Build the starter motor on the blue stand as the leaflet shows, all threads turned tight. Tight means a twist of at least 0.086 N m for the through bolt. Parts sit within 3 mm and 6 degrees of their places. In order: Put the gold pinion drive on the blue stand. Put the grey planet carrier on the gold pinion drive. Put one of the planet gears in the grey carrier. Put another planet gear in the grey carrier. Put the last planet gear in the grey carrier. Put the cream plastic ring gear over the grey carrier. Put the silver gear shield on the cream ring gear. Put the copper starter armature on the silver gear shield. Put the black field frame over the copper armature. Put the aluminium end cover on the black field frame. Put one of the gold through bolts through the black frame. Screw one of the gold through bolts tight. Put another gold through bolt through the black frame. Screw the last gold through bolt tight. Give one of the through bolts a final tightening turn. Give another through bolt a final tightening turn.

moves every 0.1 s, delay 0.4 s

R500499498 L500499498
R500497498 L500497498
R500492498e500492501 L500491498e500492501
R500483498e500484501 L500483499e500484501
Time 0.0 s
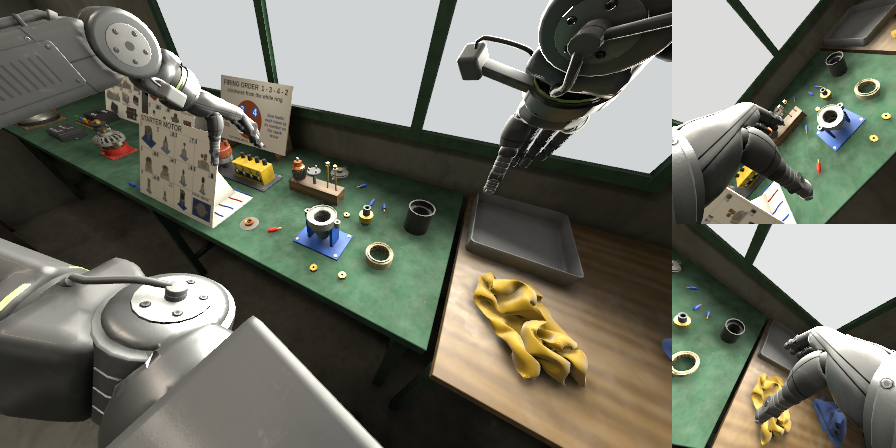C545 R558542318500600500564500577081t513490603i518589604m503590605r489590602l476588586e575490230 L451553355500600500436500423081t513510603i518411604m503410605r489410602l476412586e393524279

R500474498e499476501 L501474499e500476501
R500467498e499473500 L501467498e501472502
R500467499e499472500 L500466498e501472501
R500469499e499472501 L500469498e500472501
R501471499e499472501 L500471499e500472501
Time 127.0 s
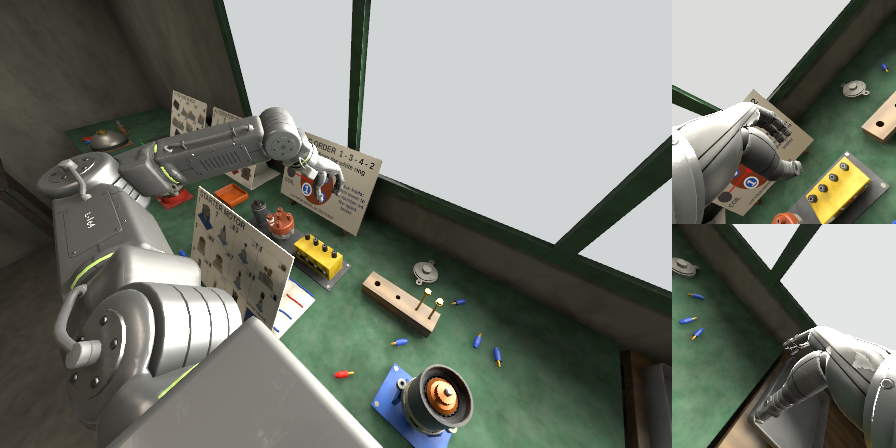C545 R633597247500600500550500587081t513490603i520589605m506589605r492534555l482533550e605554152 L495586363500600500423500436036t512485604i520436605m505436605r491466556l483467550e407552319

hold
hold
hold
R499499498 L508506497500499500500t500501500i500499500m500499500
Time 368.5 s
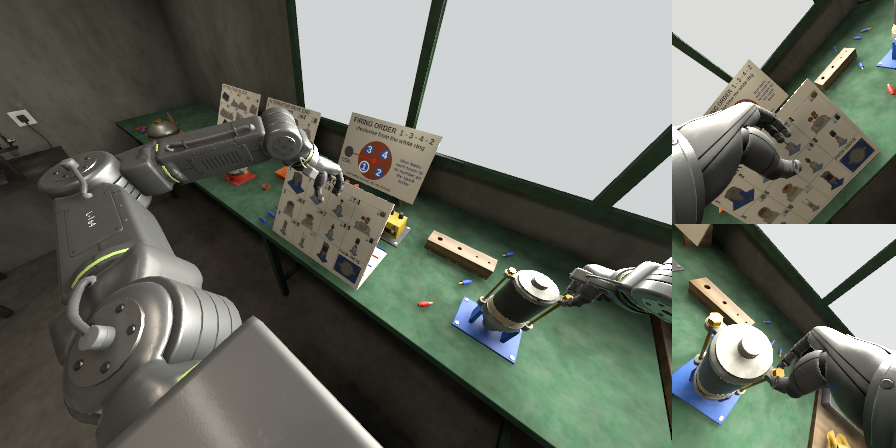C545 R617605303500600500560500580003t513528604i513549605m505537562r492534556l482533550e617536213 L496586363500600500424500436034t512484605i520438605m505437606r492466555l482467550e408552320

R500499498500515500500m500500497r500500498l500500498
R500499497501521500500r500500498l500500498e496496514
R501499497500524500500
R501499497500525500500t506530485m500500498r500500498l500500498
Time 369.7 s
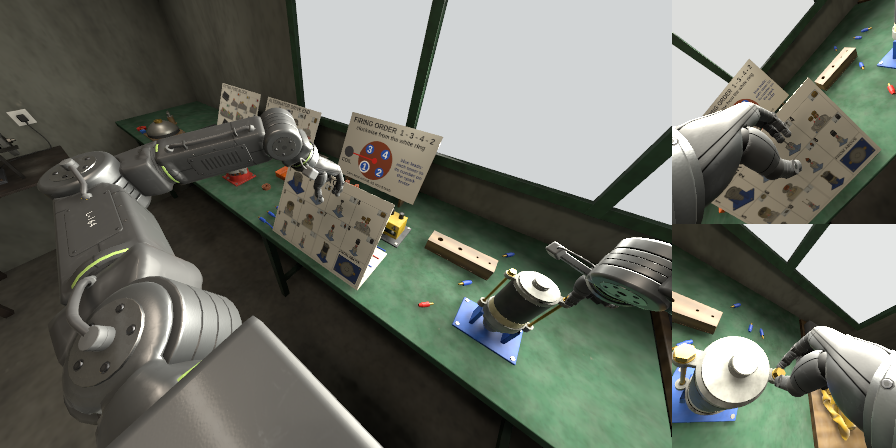C545 R617605302499600500592500540000t507530604i514548604m506537554r492534548l482534544e615535221 L496587363500600500424500436034t512484605i520438605m505437606r492466555l482467550e408552319

Rt515529485r500501499
hold
hold
Rt508516494i501486494
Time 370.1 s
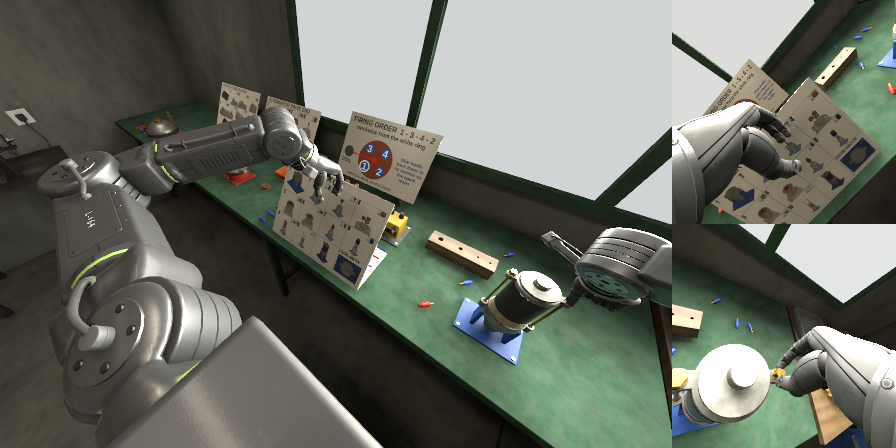C545 R617605301500600501597500523000t506531603i515548604m506537553r491535547l482535543e612532225 L496586362500600499424500436034t512484605i520438605m505437606r492466555l482467550e408552319

Rt498500500i501500500
Rt495496501i501503501
Rt497488502i499510502m500499502r500499503l500500502
Rt500490501i500508501
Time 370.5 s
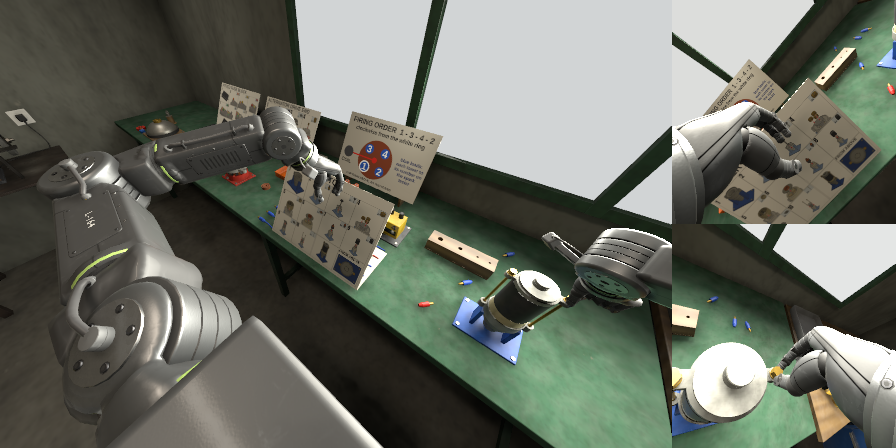C545 R617605301501600500598499522000t509531604i514548604m506537553r492536547l482535542e612532226 L496586362500600500424500436034t512484605i520438605m505437606r492466555l482467550e408552319

R499500499m500500503r500499503
Rt502497500i499502500m500500505r500499504l500500502
Rt503499500i499500500m500500505r500499504l501498504
R500500500500496501500m500500505r500499504l500499503
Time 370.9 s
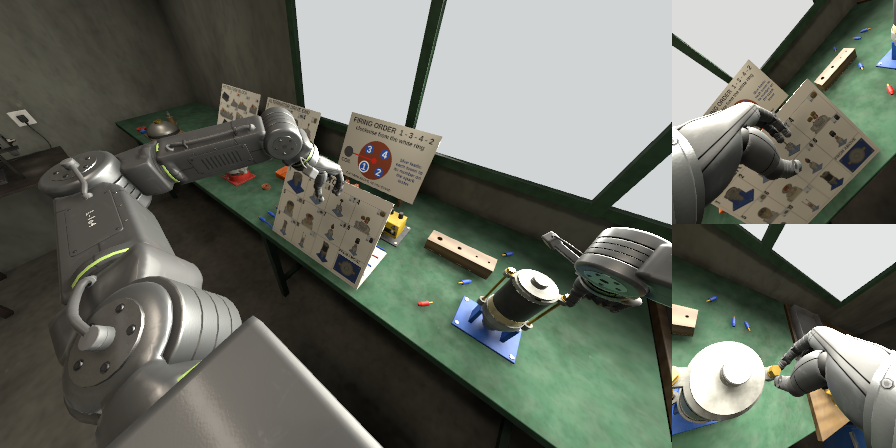C545 R618604301500600500598500522003t508528604i514552605m506537554r492535548l482535543e612532227 L496586363500600500424500436034t512484605i520438605m505437606r492466555l482467550e408552320

R499500503500488500500m500500502
R499499503500477500500t501500500m500500502r500500502l500500501
R499499502500464500500l500500501e509501477
R500499499500456500500
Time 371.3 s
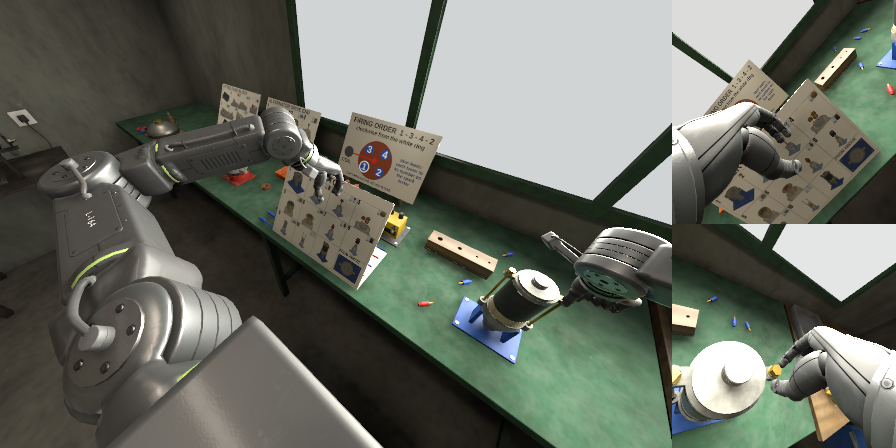C545 R617604301500600500598500522009t511524604i513555605m506536559r492534553l482534547e611532227 L496586363500600500424500436034t512484605i520438605m505437606r492466555l482467550e408552321

R500499498500451500500l500500501
R500500498500457500500m499500501
R501499499501472500500l501499501e508511479
R501500499501486501500l501499501
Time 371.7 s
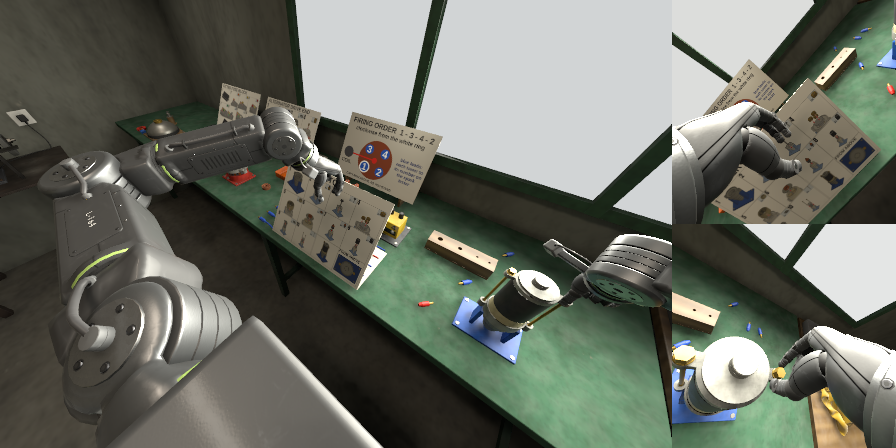C545 R617605303500600500588500547009t512524604i513555605m506536561r492534555l482534548e613532223 L496586363500600500424500436034t512484605i520438605m505437606r492466555l482467550e408552320

R500500498
hold
hold
hold
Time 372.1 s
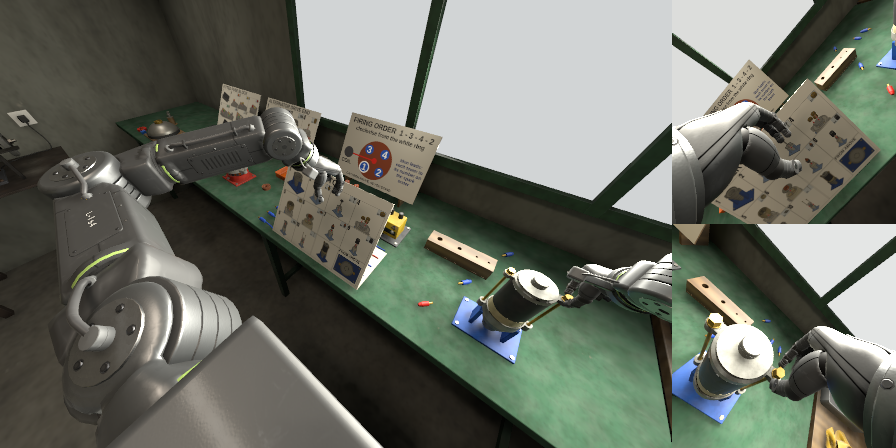C545 R617605303501600500561500580009t512524604i513555605m505536562r492534555l482533549e616534215 L496586363500600500424500436034t512484605i520438605m505437606r492466555l482467550e408552321

R500499499
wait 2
Rt501504500i500497500
hold
Ri500496500
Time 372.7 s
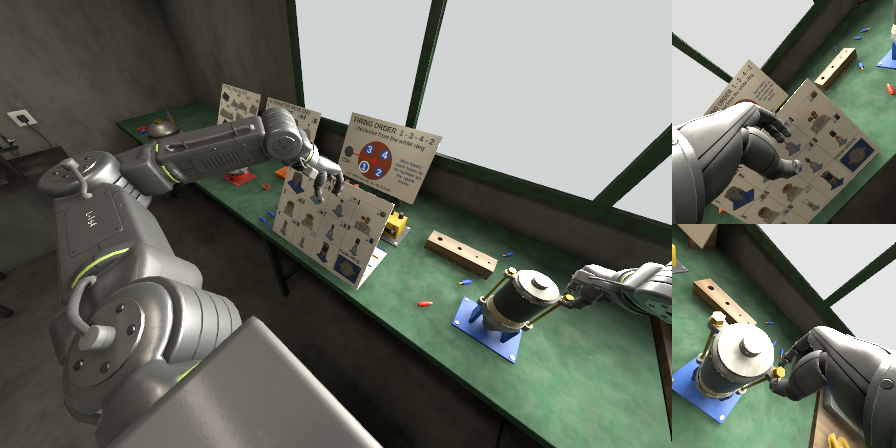C545 R617605303499600500559500581009t512524604i513555605m505536562r492534555l482533550e617536213 L496586363500600500424500436034t512484605i520438605m505437606r492466555l482467550e408552320

Rt500503500i500496500
Rt500503500i500496500
Rt500500501i499500500
Rt501510497i502490496m500500499r500500499l500500499
Rt502521491i504479490m500500497r500500497l500500498
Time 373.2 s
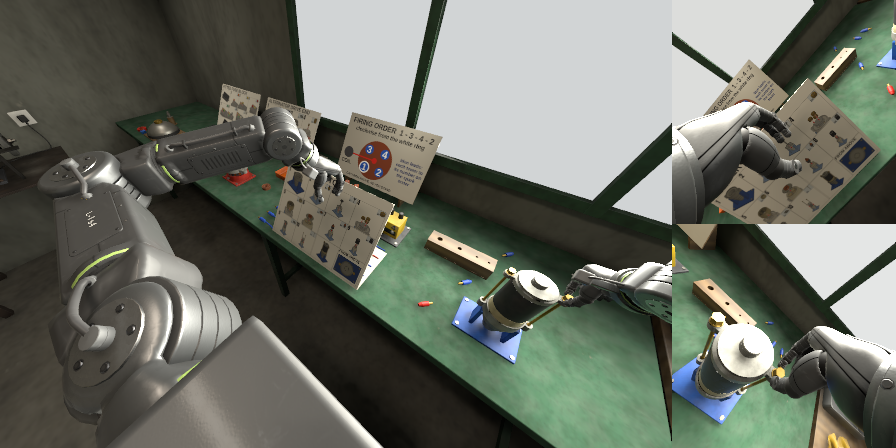C545 R617605303499600500559500581005t513527604i513552605m505536562r492534555l482533550e617535213 L496586363500600500424500436034t512484605i520438605m505437606r492466555l482467550e408552320

Rt504529485i506472485
Rt503527486m500500497l501500498
R500499499500504499500t503527486m500500497r500500498l501501498
R500499498500511499500r500500498
R501499498500518500500m500500497r500500498l500500498
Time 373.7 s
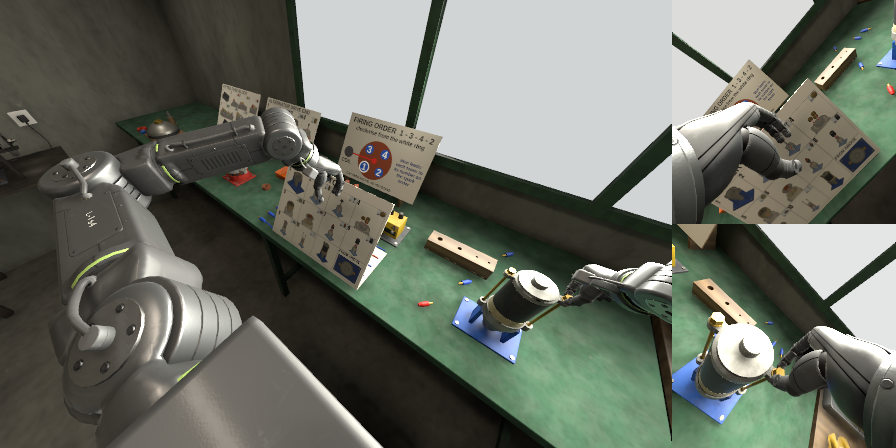C545 R617605303499600500559500581001t513529604i514549605m505536561r492534553l482533549e617535213 L496586363500600500424500436034t512484605i520438605m505437606r492466555l482467550e408552320

R501499497500523500500
R501499497500525500500m500500497r500500498l500500498
R501499496500525500500
R501499496500525500500
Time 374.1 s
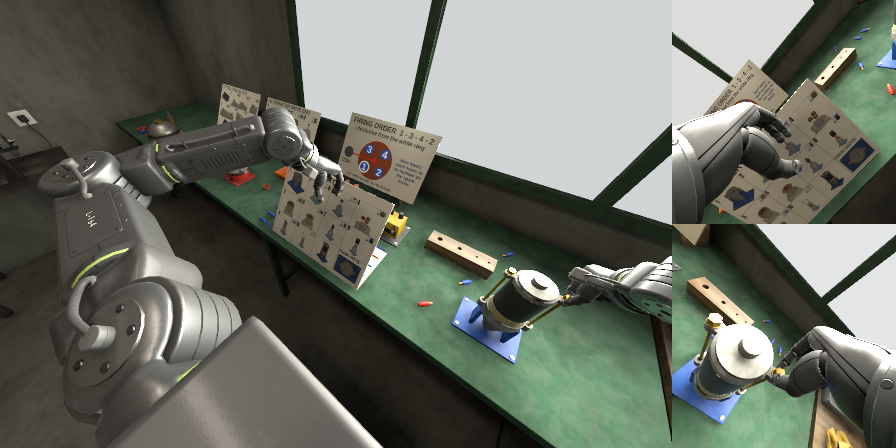C545 R617605303500600500564500577000t513530604i513549605m505537558r492534551l483534546e617535213 L496586363500600500424500436034t512484605i520438605m505437606r492466555l482467550e408552320

R501499495500525500500t507527487m500501498r500501498l500501499
R501499495500525500500e492494520
R501499494500525500500e489489522
R501499494500521499500t510527486r499501499l500501499e489487520
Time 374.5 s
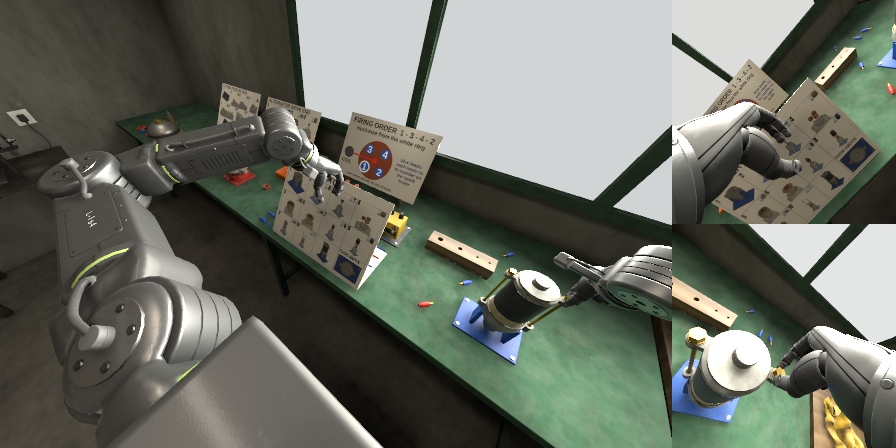C545 R617605302500600500582500557000t510530603i514549605m505537555r492534549l482533544e616535217 L496586363500600500424500436034t512484605i520438605m505437606r492466555l482467550e408552320

R501499494499514499500
hold
R501499494499503500500t512527486r500501500
hold
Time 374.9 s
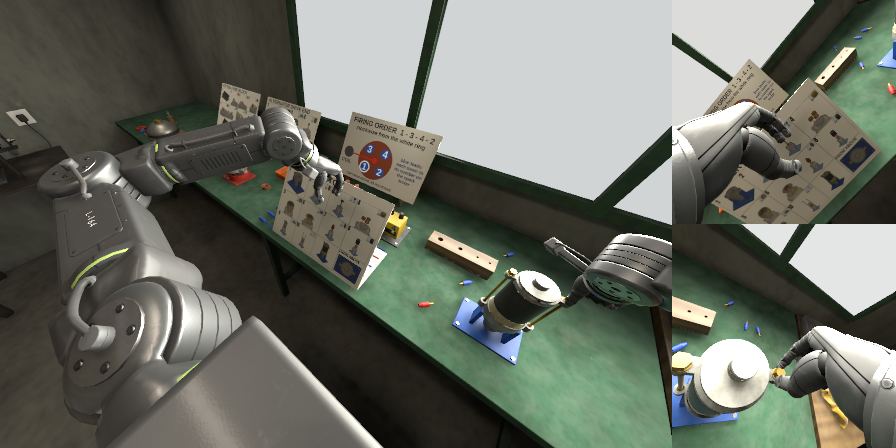C545 R617605302499600501594500533000t508530603i514549605m505538553r492535548l482534543e614534222 L496586362500600500424500436034t512484605i520438605m505437606r492466555l482467550e408552319

hold
Rt510521491i502480491
Rt503508498i500493498
Rt499500500i499500500
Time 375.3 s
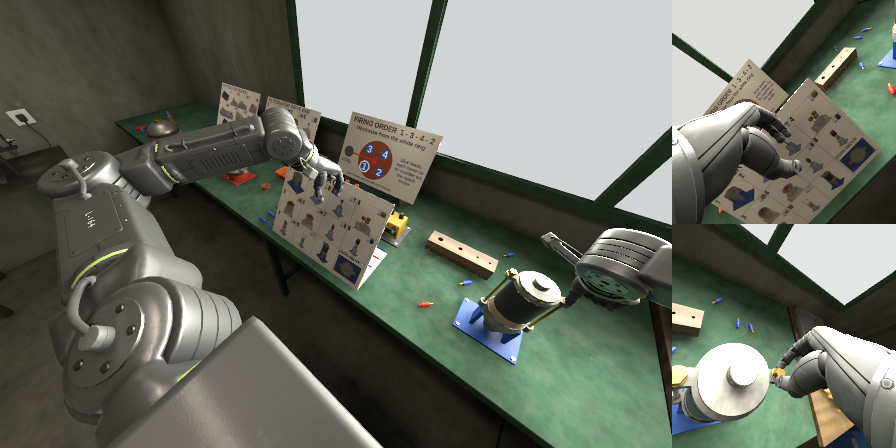C545 R617605302500600500597500525000t508530603i515548605m505538553r491536547l482535543e612532226 L496586362500600500424500436034t512484605i520438605m505437606r492466555l482467550e408552319

R501499495t499499500i499501500
Rt499497500i500501500
Rt499496500i500502500
Rt500496500i500503500
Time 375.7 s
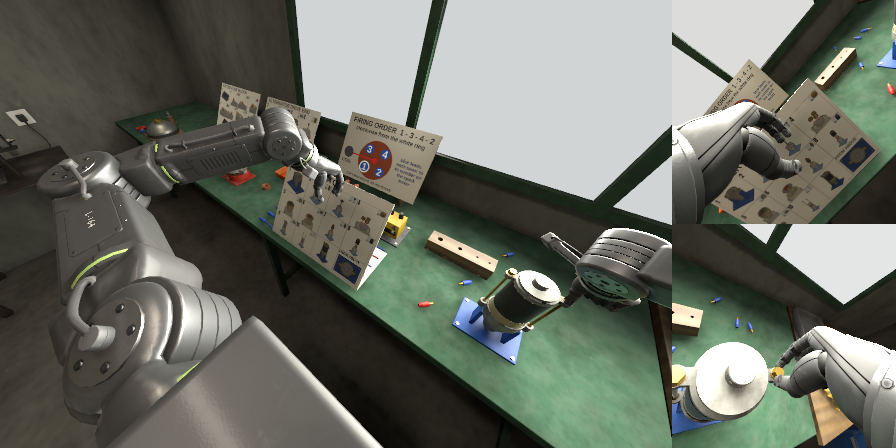C545 R617605301500600500597500525001t509530603i515550605m505538553r492536547l482535543e612532226 L496586362500600500424500436034t512484605i520438605m505437606r492466555l482467550e408552320

hold
Rt501497500i499502500m500499502r500500501l500500501
Rt503498501m500500505l501498502
R500499498501499500500t503498501m500500505r500498505l500498504
